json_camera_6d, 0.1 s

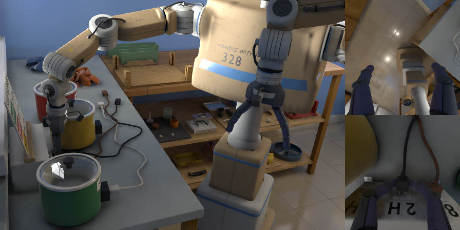R -388 124 1224, -12 90 43, 38 44 -81, 21, tips 0 -19 145, 0 19 146. L 216 51 927, -6 89 45, -89 -25 38, 126, tips 0 75 146, 0 -74 147. Base. Camera 738, 6 -89 -45
{"right": {"position": [-0.388, 0.124, 1.224], "rotation": [0.917, -0.066, 0.394, 0.381, 0.441, -0.813], "gripper": 0.021, "thumb": [0.000, -0.019, 0.145], "index": [0.000, 0.019, 0.146]}, "left": {"position": [0.216, 0.051, 0.927], "rotation": [-0.454, 0.379, -0.806, -0.889, -0.254, 0.382], "gripper": 0.126, "thumb": [0.000, 0.075, 0.146], "index": [0.000, -0.074, 0.147]}, "base": [0.000, 0.000, 0.000]}

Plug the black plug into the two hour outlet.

{"right": {"position": [-0.390, 0.125, 1.223], "rotation": [0.917, -0.064, 0.395, 0.381, 0.442, -0.813], "gripper": 0.006, "thumb": [0.000, 0.010, 0.130], "index": [0.000, -0.022, 0.122]}, "left": {"position": [0.216, 0.051, 0.927], "rotation": [-0.455, 0.380, -0.806, -0.889, -0.255, 0.381], "gripper": 0.126, "thumb": [0.000, 0.075, 0.146], "index": [0.000, -0.074, 0.147]}, "base": [0.000, 0.000, 0.000]}
